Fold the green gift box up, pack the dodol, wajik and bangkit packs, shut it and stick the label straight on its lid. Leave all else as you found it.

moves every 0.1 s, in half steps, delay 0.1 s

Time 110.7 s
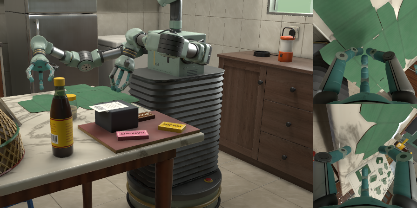C516 R364601680522565427518424438072t500456646i538522647m462522647e402589765 L456601658465590475427457447009t500512647i511493647m490494647e513545613

L528512616
L524512602
L520508584
L514504550
hold
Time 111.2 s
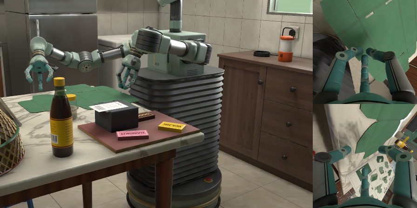C516 R364602680521564426517423438072t500456646i538522647m462522647e402589765 L462604683465590475427457447009t500512647i511493647m490494647e491544629

hold
R503498498
L503498501
L501500502
L502516503
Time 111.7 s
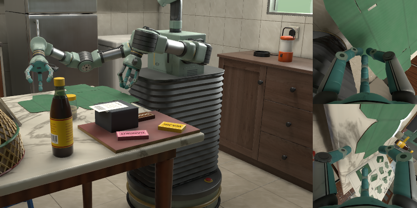C516 R364602680521564426517423438072t500456646i538522647m462522647e402589765 L463604685466591475427458447009t500512647i511493647m490494647e489544631

L499532503
L501536502
L501528502500498500500
L503520501
L503516501
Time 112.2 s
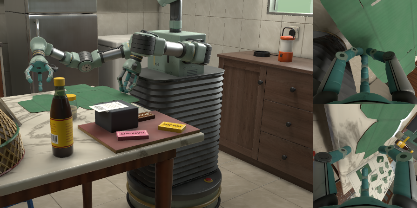C516 R364602680521564426517423438072t500456646i538522647m462522647e402589765 L462610686466591475427458447009t500512647i511493647m490494647e487548632

L500514500
L500514500
hold
hold
hold
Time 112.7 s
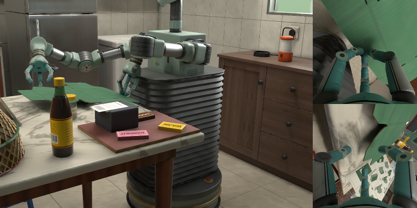C516 R364602680521564426517423438072t500456646i538522647m462522647e402589765 L462613686466591475427458446008t500512647i511494647m490494646e486551632

hold
R513492483
R524490467 Lm499500501
R533490454500498500500e511506461
R534494456
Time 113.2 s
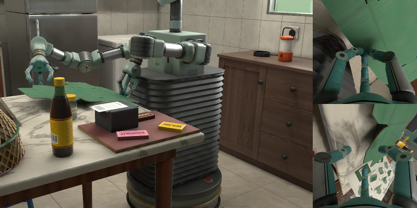C516 R366601677521564426517423438072t500456646i538522647m462522647e403589763 L462613686466591475427458446008t500512647i511494647m490494646e486551632

R535496458
R533496462t500504500i496498500m504498500 L502498499i499499500m498500500
R522498475498500501500t500505500i495497500m504497500 L502488499
R512500488497500502500m504497500 L501478497
R504500500494500501500t500499500i495497500m505497500 L498470497
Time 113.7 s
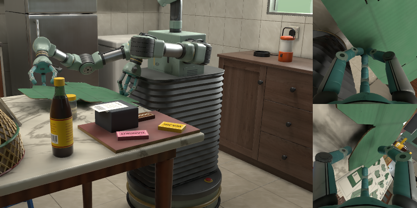C516 R372601668522564427518423438067t500459646i536521647m464521647e405592757 L462613686466591475427458446008t500512647i510494646m490494646e486550632

R502500503494498501500t500499500i495497500m505498500 L494466494m501500500
R501502506493498500500i495497500m505498500 L484462489i501501500m501500500
R500502504491498501500i495497500m505497500 L469462479
R500502504491500501500i495497500m505497500 L446458465
R500502504491500501500i495497500m505497500 L426458454
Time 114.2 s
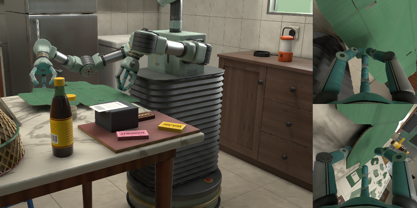C516 R372602668522561424519420442057t500459646i529517647m470517647e406595758 L459606684466591475427458446008t500512647i510494647m489494647e489545630

R501504506491498501500i495497500m505497500 L421472450
R501504506491498501500i495497500m505497500 L427496453
R501504506492498502500i495497500m505497500 L439518460
R502502503492500502500i495497500m505497500 L448528468
R502502503492500502500i495497500m505497500 L466530478
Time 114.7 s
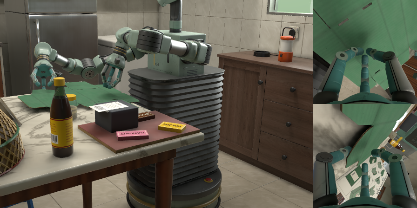C516 R372603669522555420520417448046t500459646i522513647m477513647e407598760 L443602674467591475427458446008t500512647i511494647m489494647e494545626

R502500503493500500500i495497500m505497500 L481528488
R502500503496498500500i495497500m505497500 L492528495
R502498503496498500500i495497500m505497500 L499530498
Ri495497499m505497499 L502530499
R503498501i495497499m505497499 L503528501
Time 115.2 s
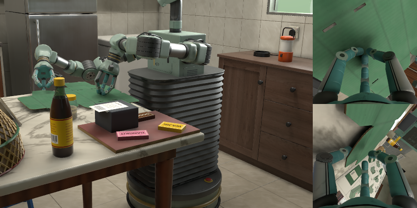C516 R372604670523551417521414453035t500458647i515509647m484509647e407601761 L437609671466591475427458446008t500512647i511494647m490494646e493550626

Ri495497500m505497500 L503520501
Ri496497500 Li500497502
Ri496498500m504498500 L501514497m498495503
Ri495497500m505497500 Li501494503m498494503
Ri495497500m505497500 Li502492504m498493504
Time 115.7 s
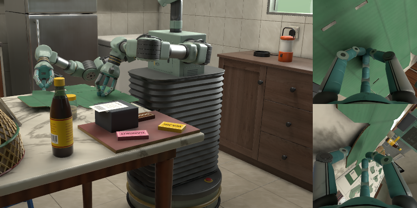C516 R372604670523551417521414453026t500458647i509505647m491506647e408601761 L438612671465590475427457446004t500512647i509499645m491498644e493552625

Rm505497500 Li503491504m497492504
Rt500503499i496498497m503498497 Li503490504m497491504
Rt500509499i490495493m509495493 Li503489504m496490504
Rt500515497i483492488m516492488 Li503489504m496490505
Rt500516496i481491486m519491486 Li504488504m495489505
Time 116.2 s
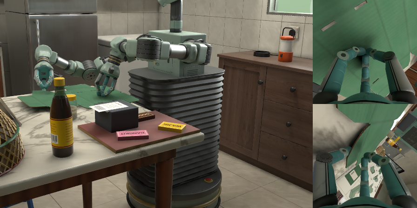C516 R372604670523551417521414453019t500460646i505501646m493502646e408601761 L437611671465590475427457446004t500512647i509498645m492497645e493552626

Ri482493487 Li504487504m495489505
Rt500510497i480493487m520493487 Lm494488505
Li504487504
Ri481496488 Li504486505m493488506
Rt500506498i480496487m520495488
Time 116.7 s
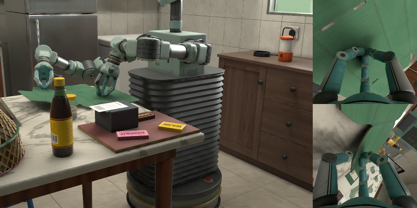C516 R372604670523551417521414453011t500474643i504494644m494496644e408601761 L437611671465590475428457446005t500512647i510497645m492496645e493552625

Ri479496487m521495488 Li504485505m492488506
R503492505491498505500i479496488 Li505485504m491487505
R504486511482494513500t500506498i478496487m522495487 Li505485504
R507480519474490518500t500507498i477496487 Li505485504m490487505
R506478522468486521500m523494486 Li506484505
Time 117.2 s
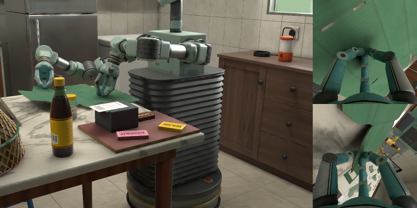C516 R372603671522548415524413458011t500475643i505493644m495495645e408603762 L437611671465590475428457446005t500512647i509496646m492495646e493552625

R509476523467486522500i476495486m524494486 Lm490487506
R510474520468484524500t500507498 Lm490487506
R512472516469484526500i475495485m525494485 Li507484505m489487506
R512472516469482526500t500508497
R514472515470484527500 Li508484505
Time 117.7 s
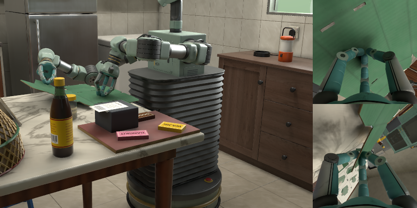C516 R374598675526530408543411483010t500477644i505493646m495494646e410609767 L437611671465590475428457446006t500512647i509495646m491494646e493552625

R515472514471484529500t500508497 Lm488488506
R517472513475484532500 Li509484505
R517472513475482532500 Lm487488507
R518472515477482532500t500508497
R521472515477484535500e498498501 Li510483506
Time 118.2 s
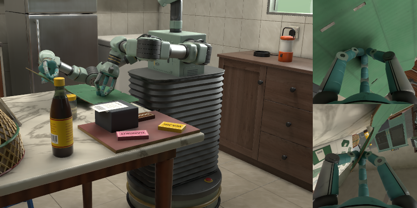C516 R377592678533517407563422508009t500478644i505493647m495494646e411611769 L437611671465590475428457446006t500512647i509495646m491494646e493552625

R521472515478484537500e500498500 Lm486487507
R524474516478486537500m525494484 Lm485487507
R525474518478486534500
R528474520478486534500 Li511483506
R531476521477488535500i474495483 Lm484488507
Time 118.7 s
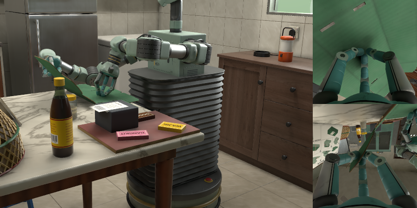C516 R382587681540511409578445528009t500478644i505493647m495494647e411611770 L437611671465590475428457446006t500512647i509495646m492494646e493552625

R535478523475490536500
R539480526472492535500 Li511482506m483488507
R541482526472494535500 Li512482506
R541488526472494535500 Lm482488508
R543492528474492534500
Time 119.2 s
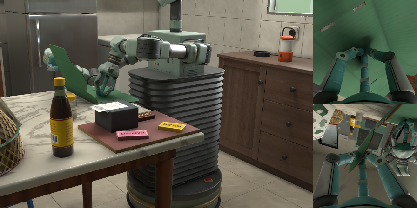C516 R390583687545505411587474542009t500479644i505494647m495494647e413615775 L437611671465590475428457446006t500512647i509495646m492494646e493552625

R541496526474492534500 Li513482506m481488508
R541500526474492534500
R541504526474492534500m525494483e520528514 Lm481487507
R541508526477492535500e520526514
R538510524477492532500 Li513483506m480487507
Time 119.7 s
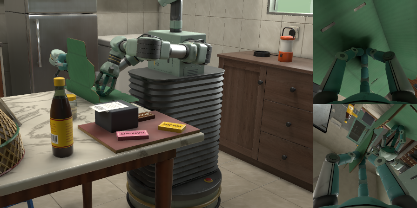C516 R399582694549499413587508549008t500479643i505494647m495494647e417621780 L437611671465590475428457446007t500512647i509494646m491494646e493552625

R533510520481494530500 Li514483506
R524508513486496520500 L510508497
L515490493
R506502499499498503500 L528480481i514484506m480487506
L540476466
